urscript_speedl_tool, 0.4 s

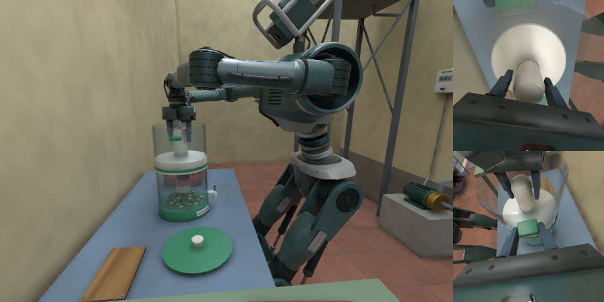R -192 125 947, 7 64 -77, -100 1 -9, 40. L -181 146 827, 0 100 0, 96 0 -26, 63. Base. Camera 441, 0 23 97, 100 2 0

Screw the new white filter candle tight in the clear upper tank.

speedl(in_tool([0.000, 0.000, 0.000, 0.00, 0.00, 0.00]), a=5) # right
rq_move(186) # right
speedl(in_tool([0.001, 0.000, 0.000, -0.01, 0.01, -2.06]), a=5) # left
rq_move(109) # left
set_base([0.000, 0.000, 0.000])
